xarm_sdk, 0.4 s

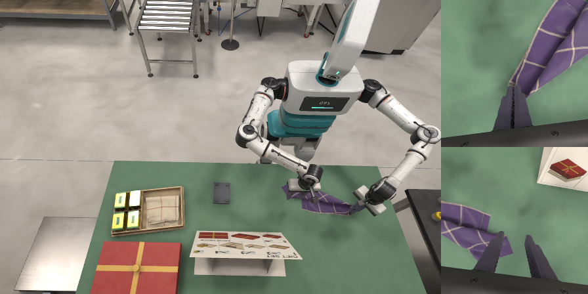R 491 -115 941, -1 -1 -100, 0 -100 0, 44. L 526 205 862, 0 0 -100, -86 -51 0, 2. Base. Camera 894 -489 2017, -53 1 -84, -1 100 2
right.set_servo_cartesian([490.7, -114.8, 941.4, 179.7, 0.5, 0.3])
right.set_gripper_position(290)
left.set_servo_cartesian([525.6, 204.7, 861.7, 179.9, 0.1, -59.2])
left.set_gripper_position(16)
base.move(0.0, 0.0, 0.0)

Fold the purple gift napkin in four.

right.set_servo_cartesian([520.0, -65.1, 931.8, 180.1, 0.2, -15.0])
left.set_servo_cartesian([525.6, 204.7, 861.6, 179.8, 0.1, -59.2])
left.set_gripper_position(36)
